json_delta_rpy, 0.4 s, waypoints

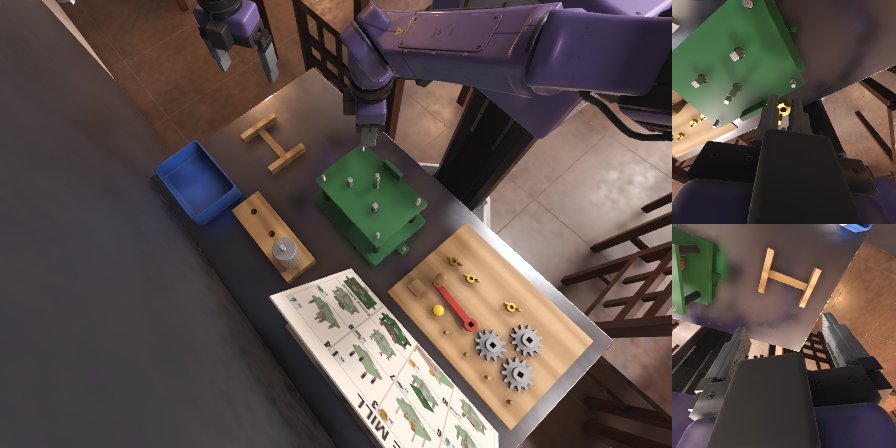R 496 -276 265, 0 0 -100, 55 -83 0, 94. L 379 -47 193, 0 0 -100, -61 -80 0, 17. Base. Camera 633 249 736, -16 -32 -93, -80 59 -6

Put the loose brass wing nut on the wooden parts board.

{"right": {"position": {"x": 0.2, "y": 1.1, "z": 0.4}, "rotation": {"roll": 0.0, "pitch": 0.1, "yaw": 0.1}}, "left": {"position": {"x": -10.8, "y": 154.8, "z": 6.9}, "rotation": {"roll": 0.2, "pitch": -0.2, "yaw": -5.6}, "grip": 0.00}}
